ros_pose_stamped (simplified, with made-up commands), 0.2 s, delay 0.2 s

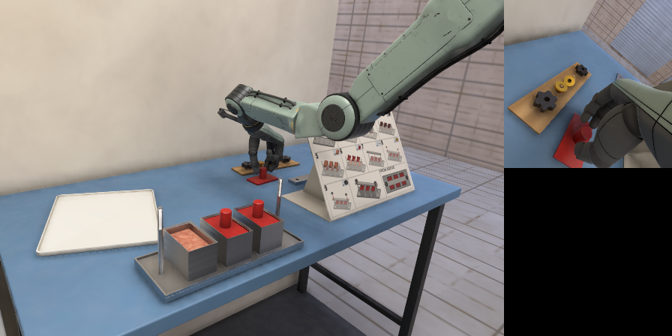R 717 -51 47, 0 -2 -100, 10 -100 2, 35, tips 19 29 148, 31 83 150, 8 83 150, -13 49 80. Base. Camera -175 680 448, 75 -58 -33, -59 -80 6
pose: {position: {x: 0.7166, y: -0.0515, z: 0.0468}, orientation: {x: 0.999, y: 0.049, z: 0.000, w: 0.008}}
gripper: {position: 0.0347}
thumb: {thumb_x: 0.0188, thumb_y: 0.0291, thumb_z: 0.1484}
index: {index_x: 0.0310, index_y: 0.0826, index_z: 0.1499}
middle: {middle_x: 0.0080, middle_y: 0.0831, middle_z: 0.1497}
ring: {ring_x: -0.0132, ring_y: 0.0487, ring_z: 0.0796}
base: {forward: 0.0000, left: 0.0000, turn_left: 0.000}

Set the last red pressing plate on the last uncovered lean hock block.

pose: {position: {x: 0.7167, y: -0.0515, z: 0.0358}, orientation: {x: 0.999, y: 0.049, z: 0.003, w: 0.007}}
gripper: {position: 0.0351}
thumb: {thumb_x: 0.0190, thumb_y: 0.0288, thumb_z: 0.1484}
index: {index_x: 0.0310, index_y: 0.0828, index_z: 0.1499}
middle: {middle_x: 0.0079, middle_y: 0.0834, middle_z: 0.1497}
ring: {ring_x: -0.0133, ring_y: 0.0492, ring_z: 0.0789}
base: {forward: -0.0002, left: 0.0000, turn_left: 0.000}
